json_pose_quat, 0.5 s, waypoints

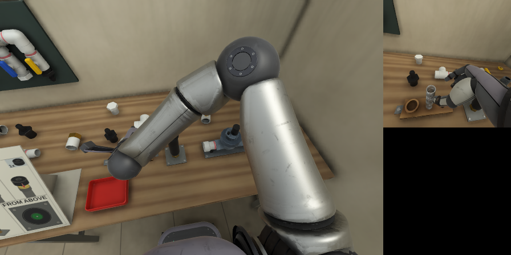R 422 154 152, 29 50 -81, 87 -49 0, 29, tips 12 11 105, 13 67 106, 6 37 62, -8 34 55. Base. Head -9 55. Camera 121 -12 624, 56 -9 -82, -16 -99 0
{"arm": {"position": [0.422, 0.154, 0.152], "rotation": [0.151, -0.822, -0.481, -0.264], "gripper": 0.029, "thumb": [0.012, 0.011, 0.105], "index": [0.013, 0.067, 0.106], "middle": [0.006, 0.037, 0.062], "ring": [-0.008, 0.034, 0.055]}, "base": [0.000, 0.000, 0.000], "head": [-0.160, 0.968]}

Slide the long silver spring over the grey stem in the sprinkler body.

{"arm": {"position": [0.433, 0.177, 0.120], "gripper": 0.018, "thumb": [0.013, 0.018, 0.104], "index": [0.013, 0.059, 0.105], "middle": [0.005, 0.037, 0.062]}}
